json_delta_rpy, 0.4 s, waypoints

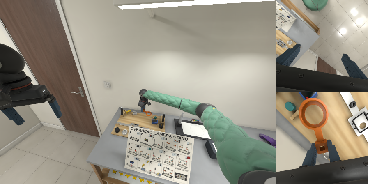R 865 -302 129, 0 0 -100, -56 83 0, 27. L 499 254 538, 0 0 -100, 0 100 0, 110. Base. Camera 151 -25 796, 83 -25 -50, -29 -96 0

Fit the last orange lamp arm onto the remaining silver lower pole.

{"right": {"position": {"x": -50.1, "y": -72.0, "z": 89.5}, "rotation": {"roll": 0.1, "pitch": 0.1, "yaw": 8.9}, "grip": 0.00}, "left": {"position": {"x": 0.3, "y": -0.6, "z": -0.1}}}
